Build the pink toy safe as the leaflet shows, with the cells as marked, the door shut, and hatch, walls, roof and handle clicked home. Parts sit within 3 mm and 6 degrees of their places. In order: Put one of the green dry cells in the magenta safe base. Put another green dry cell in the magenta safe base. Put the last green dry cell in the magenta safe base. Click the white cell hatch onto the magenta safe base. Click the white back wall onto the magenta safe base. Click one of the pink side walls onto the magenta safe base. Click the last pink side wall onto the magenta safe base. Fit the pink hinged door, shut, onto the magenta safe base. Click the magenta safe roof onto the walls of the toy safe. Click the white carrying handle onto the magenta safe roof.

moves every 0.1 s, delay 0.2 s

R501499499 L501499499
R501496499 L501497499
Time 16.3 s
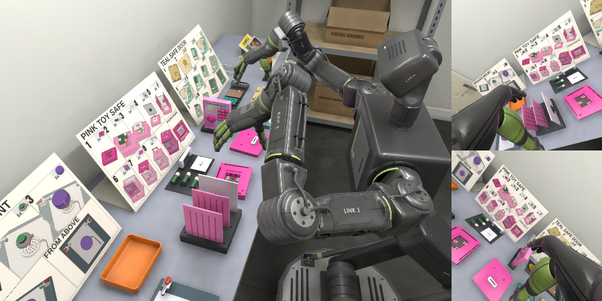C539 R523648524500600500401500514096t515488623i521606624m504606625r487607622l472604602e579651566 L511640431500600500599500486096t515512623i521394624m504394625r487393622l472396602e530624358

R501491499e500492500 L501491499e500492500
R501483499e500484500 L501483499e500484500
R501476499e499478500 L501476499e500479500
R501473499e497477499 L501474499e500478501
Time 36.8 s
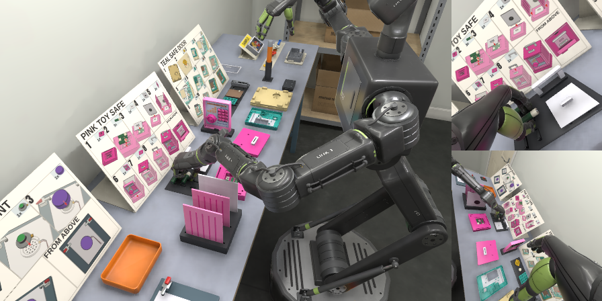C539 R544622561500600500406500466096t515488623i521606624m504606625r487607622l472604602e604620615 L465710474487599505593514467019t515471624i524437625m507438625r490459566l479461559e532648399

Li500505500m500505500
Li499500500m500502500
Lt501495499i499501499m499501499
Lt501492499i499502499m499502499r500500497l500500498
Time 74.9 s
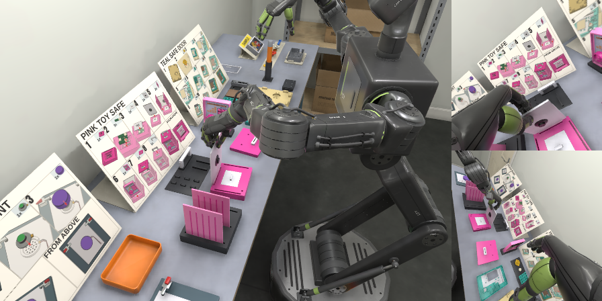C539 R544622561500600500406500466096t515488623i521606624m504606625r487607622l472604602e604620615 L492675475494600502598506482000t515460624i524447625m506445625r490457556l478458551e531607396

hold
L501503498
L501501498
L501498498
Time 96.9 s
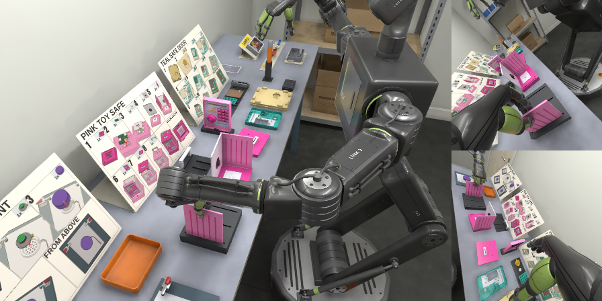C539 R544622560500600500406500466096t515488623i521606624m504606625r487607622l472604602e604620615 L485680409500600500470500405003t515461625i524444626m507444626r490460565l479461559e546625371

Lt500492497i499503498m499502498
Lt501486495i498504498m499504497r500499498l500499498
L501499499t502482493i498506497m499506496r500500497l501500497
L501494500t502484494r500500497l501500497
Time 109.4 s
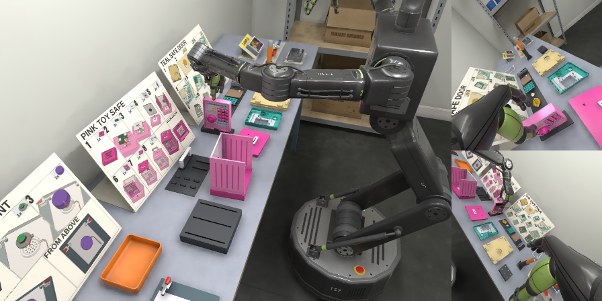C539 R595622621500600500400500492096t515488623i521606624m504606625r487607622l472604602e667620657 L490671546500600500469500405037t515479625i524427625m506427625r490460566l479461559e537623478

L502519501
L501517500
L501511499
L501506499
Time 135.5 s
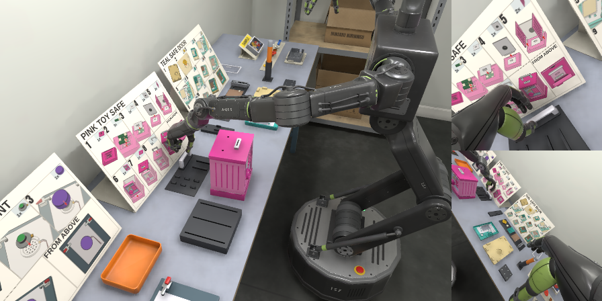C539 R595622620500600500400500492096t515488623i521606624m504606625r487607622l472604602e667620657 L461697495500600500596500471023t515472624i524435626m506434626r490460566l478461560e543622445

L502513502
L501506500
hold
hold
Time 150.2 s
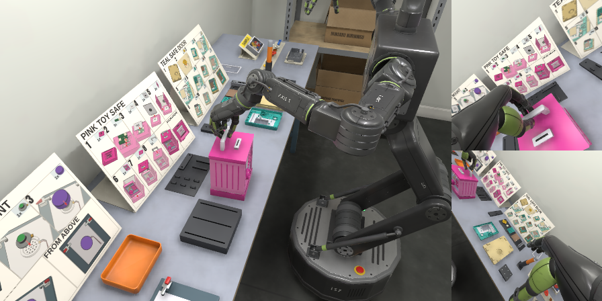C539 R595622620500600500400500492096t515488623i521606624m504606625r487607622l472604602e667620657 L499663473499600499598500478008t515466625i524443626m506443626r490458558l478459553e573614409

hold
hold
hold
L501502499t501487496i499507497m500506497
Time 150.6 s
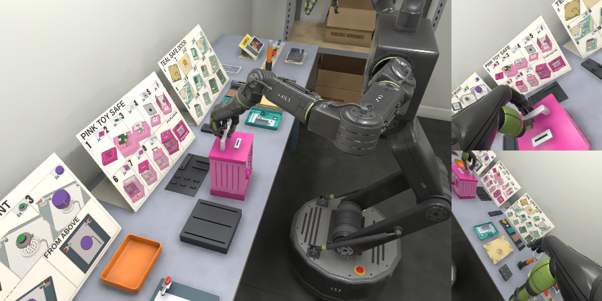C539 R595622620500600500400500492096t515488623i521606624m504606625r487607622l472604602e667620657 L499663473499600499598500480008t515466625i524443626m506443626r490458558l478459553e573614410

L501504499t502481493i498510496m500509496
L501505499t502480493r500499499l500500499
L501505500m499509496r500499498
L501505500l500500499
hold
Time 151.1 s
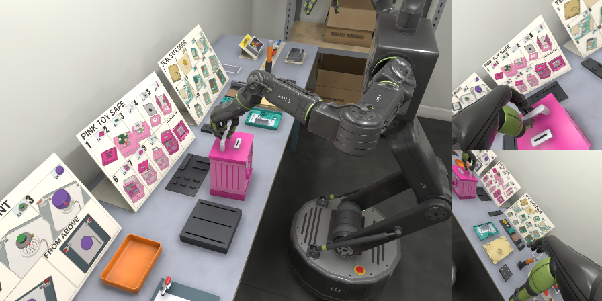C539 R595622620500600500400500492096t515488623i521606624m504606625r487607622l472604602e667620657 L499664473499600499598501480007t515465624i524444626m507443625r490458558l478459553e573614410

hold
L501502499t501490497i499505498m500505498
L501500499t501500500i500501500m501500500
Lt500502500i500498500m500498500
L501499500t500504500i500496500m500496500
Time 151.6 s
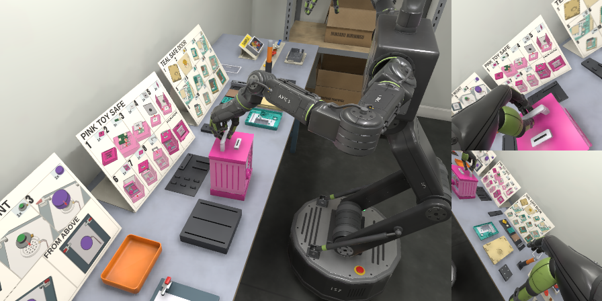C539 R595622620500600500400500492096t515488623i521606624m504606625r487607622l472604602e667620657 L499664473499600499598501480008t515465624i524443626m506443626r490457556l478459552e573614410

L501495500t500510500i500489500m499489500r500501502l500500501
L501489500t500517499i500480499m500481499r500503503l501501504
L500480499t500513500i500485500m500485500r500502506l500501503
L501474499m500492500r500500504l501502504
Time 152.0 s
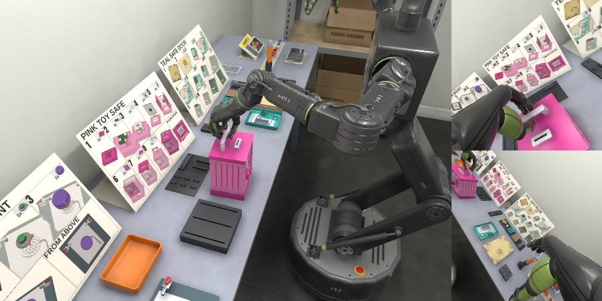C539 R595622620500600501400500492096t515488623i521606624m504606625r487607622l472604602e667620657 L499663473499600499598500480023t515473625i524435626m506434626r490458558l478459552e573614410

L503472495r500500503l501501503
L505474490r500500502l501501504
L506475484r500500502l500500502
L507475483r500500502l500500502
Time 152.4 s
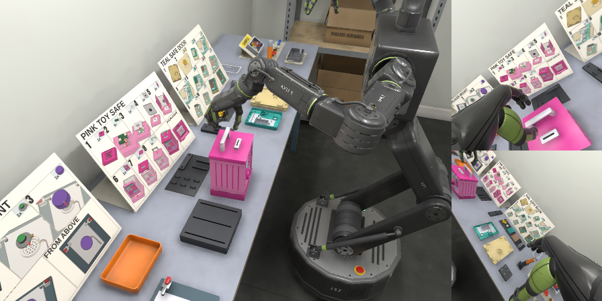C539 R595622620500600500400500492096t515488623i521606624m504606625r487607622l472604602e667620657 L500653471499600499598501480046t515483625i524423626m506423625r490460563l479461557e574613409

L506481486501500499500r500500502
L503488491
L501494496
hold
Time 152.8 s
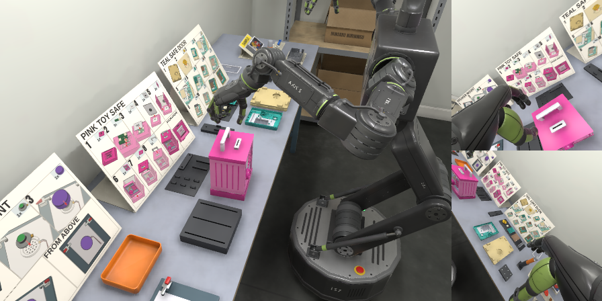C539 R595622620500600501400500492096t515488623i521606624m504606625r487607622l472604602e667620657 L502644465500600500598500480046t515484625i524423626m506423625r490460565l479461560e578614407

hold
hold
L501499500
hold
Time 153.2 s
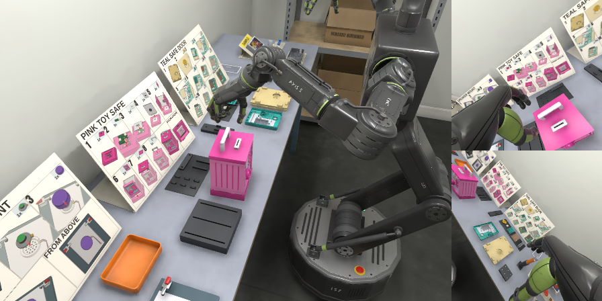C539 R595622620500600500400500492096t515488623i521606624m504606625r487607622l472604602e667620657 L502643464500600500598500480046t515484625i524423626m506423625r490460566l479461560e578614407

hold
hold
hold
hold
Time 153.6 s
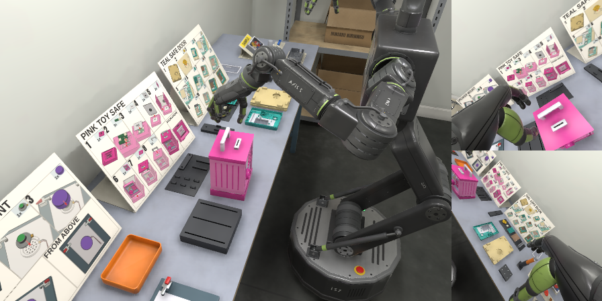C539 R595622620500600501400500492096t515488623i521606624m504606625r487607622l472604602e667620657 L502643464500600500598500480046t515484625i524423626m506423625r490460566l479461560e578614407

done
